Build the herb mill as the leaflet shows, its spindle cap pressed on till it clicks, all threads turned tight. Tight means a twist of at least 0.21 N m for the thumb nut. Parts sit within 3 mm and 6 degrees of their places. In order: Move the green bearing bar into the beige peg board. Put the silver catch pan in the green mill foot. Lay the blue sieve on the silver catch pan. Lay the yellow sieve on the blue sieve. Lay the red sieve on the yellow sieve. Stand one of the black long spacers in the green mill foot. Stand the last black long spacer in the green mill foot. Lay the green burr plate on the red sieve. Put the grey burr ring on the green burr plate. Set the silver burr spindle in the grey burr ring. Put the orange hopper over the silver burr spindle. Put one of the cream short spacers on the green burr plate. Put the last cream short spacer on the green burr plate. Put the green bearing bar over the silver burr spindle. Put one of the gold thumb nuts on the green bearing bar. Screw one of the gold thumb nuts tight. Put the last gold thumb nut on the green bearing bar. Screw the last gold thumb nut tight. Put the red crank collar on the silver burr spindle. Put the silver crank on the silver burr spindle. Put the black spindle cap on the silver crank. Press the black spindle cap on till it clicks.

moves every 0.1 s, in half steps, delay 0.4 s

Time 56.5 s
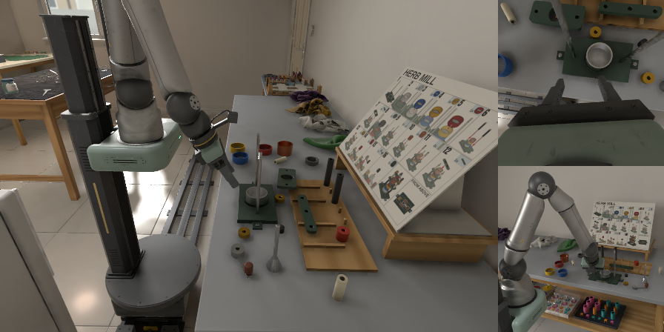C528 R493594415548586515530500405065e428465433

R515494606500446500500
R517498604500446500500
R515500603501446501500
R512504589501454501500
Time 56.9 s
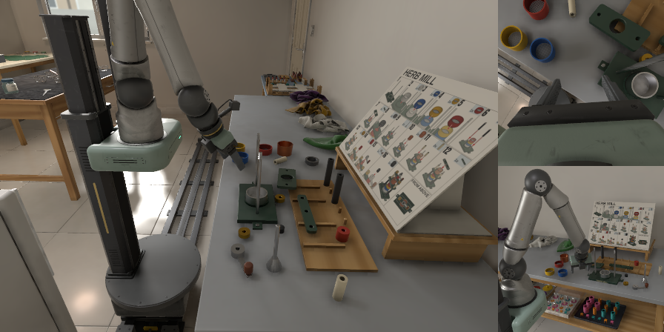C528 R495593438537587533567500426079e432464439

R509510566500468500500
R507510539501482499500
R503506517501492499500
hold
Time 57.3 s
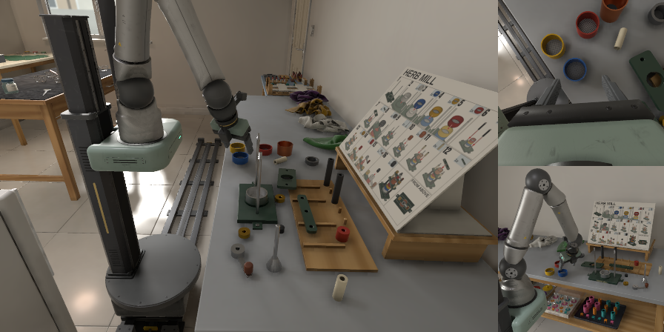C528 R498593460521587545590500457079e440464442

hold
hold
hold
hold
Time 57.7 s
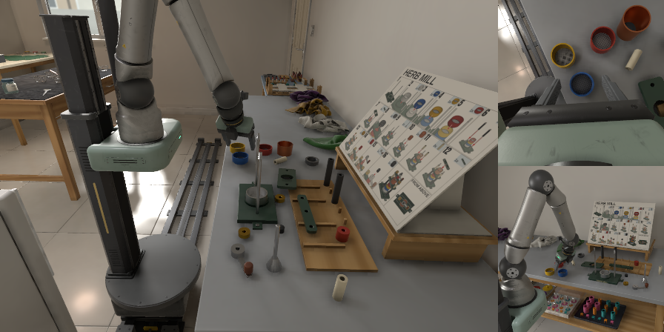C528 R499594466518587547594500465079e443465442

hold
R500520497
R500540497e525526460
R501542499e526528458
R500534500e522524468
R500524500e515518478
R500516500e510514484
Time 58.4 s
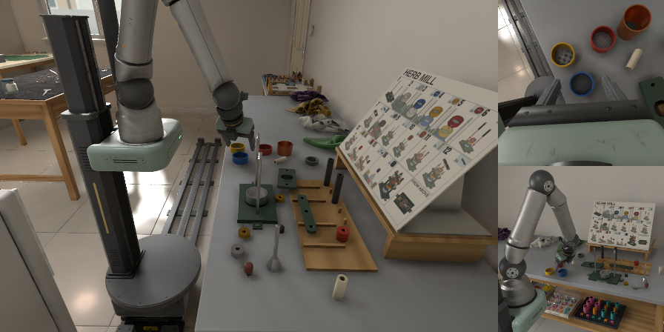C528 R498598465518587547594500465079e445468437

R500510500
R500506500500500500470
hold
hold
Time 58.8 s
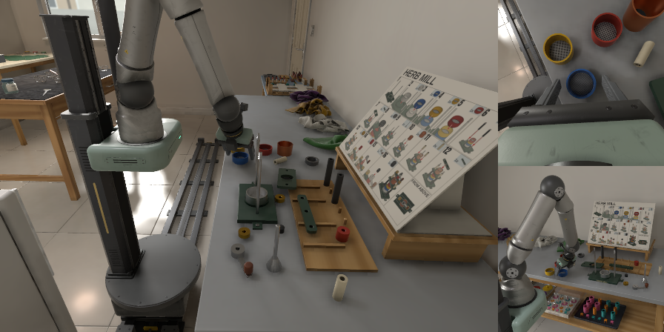C528 R499604465518586547594500465079e449473432

hold
R500498500
R498486493500504500500
R497476480500510500490
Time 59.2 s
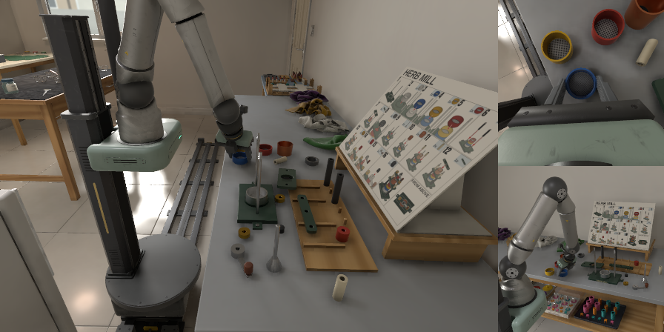C528 R499605465518586547594500465057e449473431

R492472454500524500500
R490474427500538500500
R488478411501546501500
R488480406501548501500
R488482403500550500500
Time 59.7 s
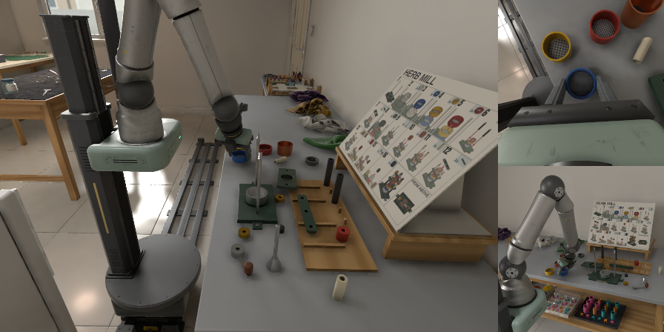C528 R498602462521587546591500459056e444469433

R485482403499550499500
R486484401499550501500
R491484400499550501500
R498484401500550500500e479498499
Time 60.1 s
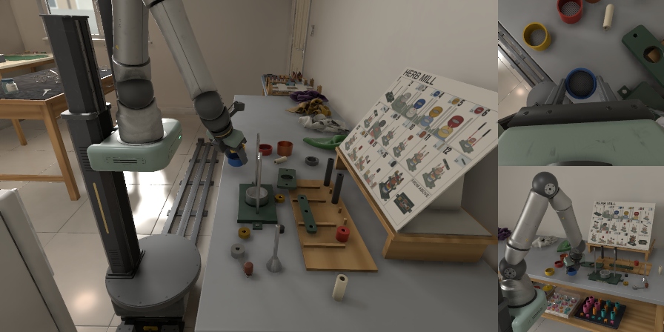C528 R495597442535586537572501430056e434466434

R506484404500550500500e486500495
R525486416500548500500
R547488434497542500500
R564494459497530500500
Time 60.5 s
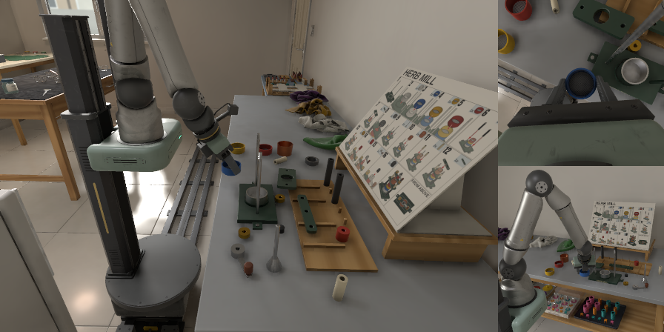C528 R493593420546587520540500408056e428464435

R573500481500520500500
R562510493500512500500
R540518499
R518512501
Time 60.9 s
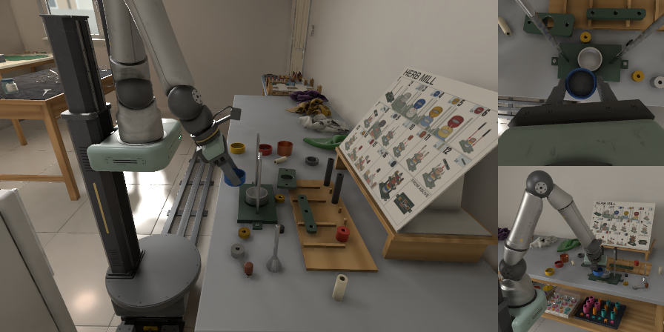C528 R500590403550587503507500400056e432466434

hold
hold
R500500500
hold
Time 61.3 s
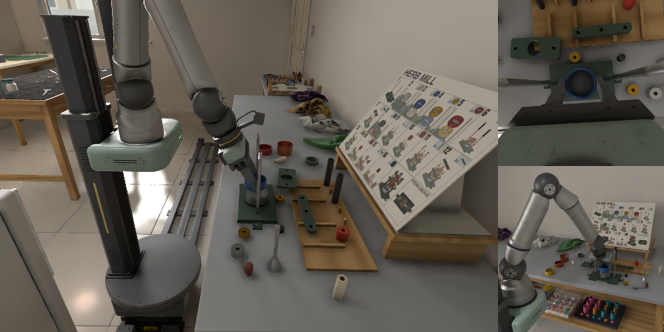C528 R511593402550587500499500400056e438469431

hold
hold
R500506500
R500510500
R499512499
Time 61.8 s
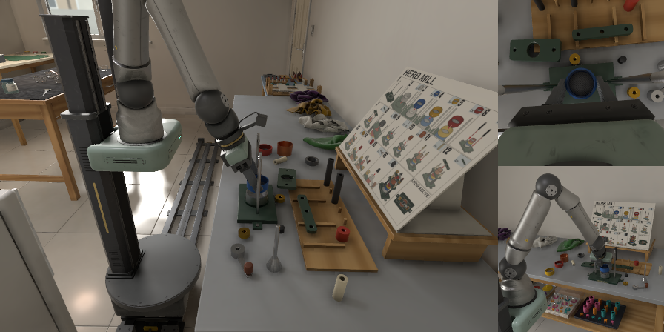C528 R512593402550587500500500400056e438469431

R499512499
R500512500
R500510500
R500510500
R500508500
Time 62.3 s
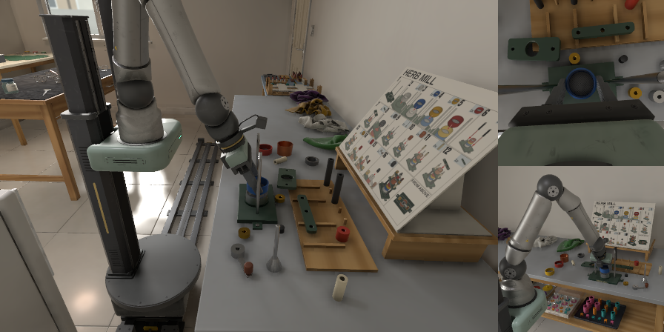C528 R512595402550587500500500400056e438470428

R500504500
hold
hold
R500502500500500500510
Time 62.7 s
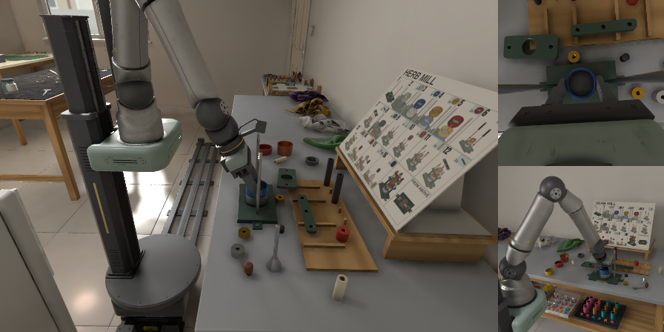C528 R512597402550587500500500400056e438472426

R500502500500500500509
hold
hold
R500490500
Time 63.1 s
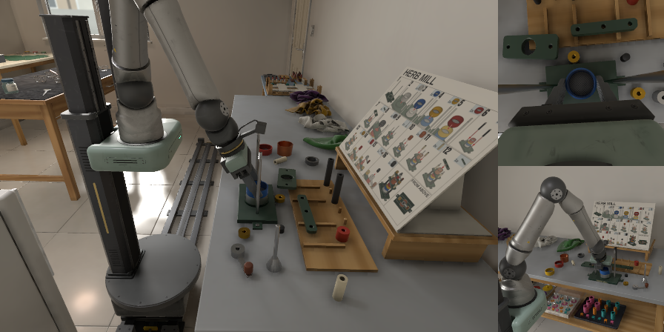C528 R512597402550587500500500400061e438472425

R500470500
R490462502
R472468501
R451480503500494500500
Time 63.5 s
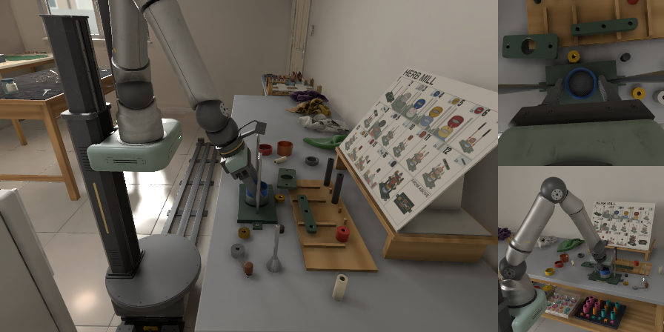C528 R512597401550587500500500400065e438471426

R431492512500484500500
R427498530500474500500
R438500557501464501500
R458502582501456501500
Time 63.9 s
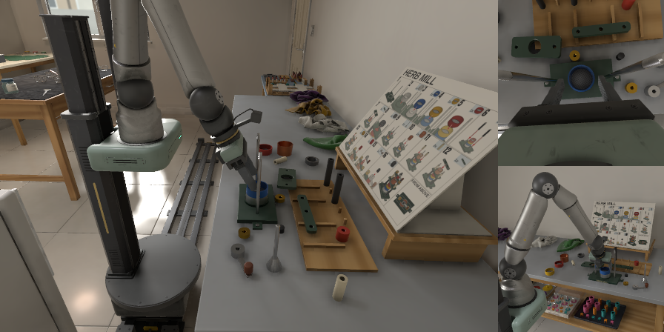C528 R506590402550587500502500400065e434466434

R478504595500454500500
R491504602500452500500
R501502603501450501500e505496513
R507502603501450501514
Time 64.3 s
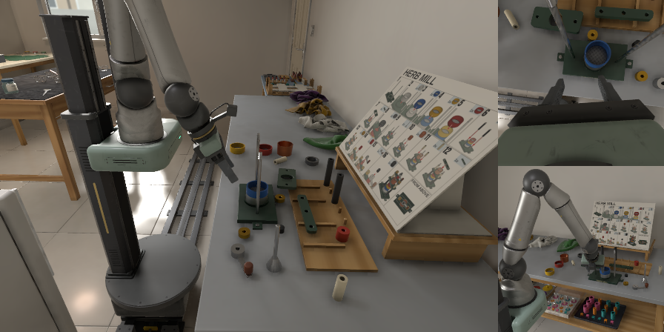C528 R492590414548587514527500404065e427463438

R507502603500452500500
R508502604501452499500
R507502603503452500500
R507502603500452500500
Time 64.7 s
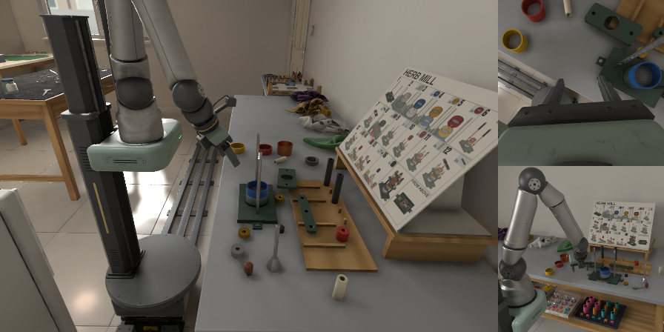C528 R492591436539587530561500421079e429462442

R507502603500452500500
R507504600500452500500
R507508600500452500500
R505510588501460501500
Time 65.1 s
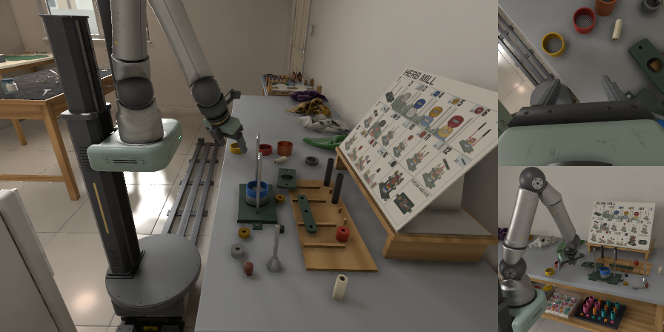C528 R493591460526587542586500448079e434462445

R506514564503472500500
R504514537501482499500e529514487
R502506516
R500500503
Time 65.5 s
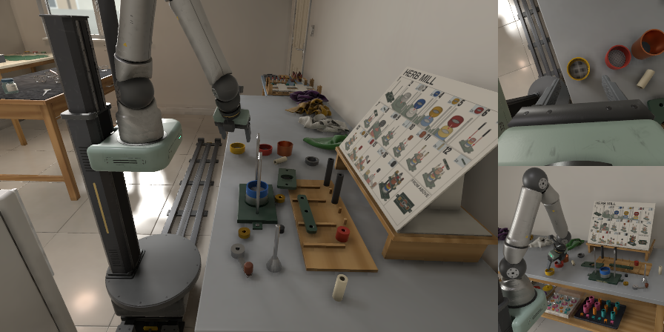C528 R495593481509587549598500481079e443464447

hold
hold
hold
hold
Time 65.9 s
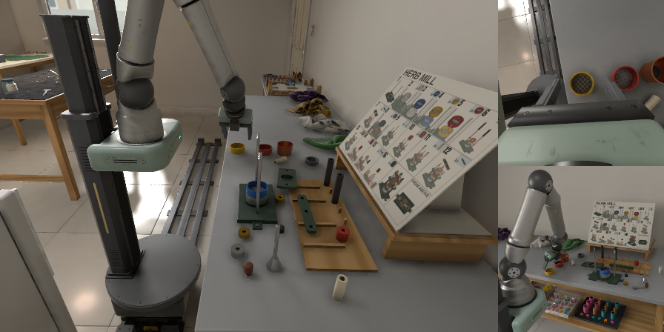C528 R495594486506587550599500489079e447466446

hold
R500522500
R500540500
R501542499
R500534500
R500526500
R501518499
